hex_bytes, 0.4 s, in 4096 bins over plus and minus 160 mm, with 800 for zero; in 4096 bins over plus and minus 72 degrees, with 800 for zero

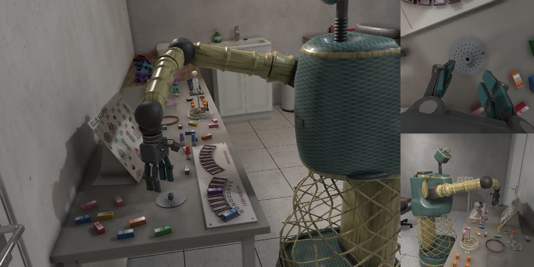R -186 580 1032, 1 100 -1, -49 0 -87, 61. Base. Camera 1449, -4 38 92, 100 9 0

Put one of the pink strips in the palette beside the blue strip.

3CEA5F8007FD7FE450751800800800
